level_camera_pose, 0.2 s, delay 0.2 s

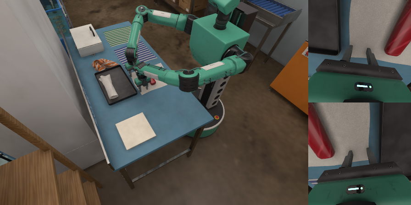R -177 953 1004, 0 100 0, -88 0 -47, 44. L -91 953 840, 0 100 1, 88 -1 47, 44. Base. Camera 967, -1 80 60, 100 1 0
R456738501500600500412500453044 L477738460500600501588499547044 B500500500

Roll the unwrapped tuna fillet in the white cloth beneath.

R457739502500600500412500453030 L478739461500600501588499547030
